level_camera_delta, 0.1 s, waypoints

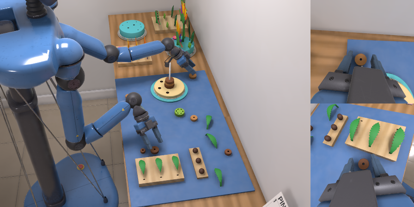R -1 1304 1133, 43 74 -51, -77 0 -64, 53. L 219 1302 1699, 67 74 0, 0 0 -100, 57. Base. Camera 2193, 0 68 73, 100 0 0

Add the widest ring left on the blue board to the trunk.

R500500500500499500501 L502508498500500500501 B500500500
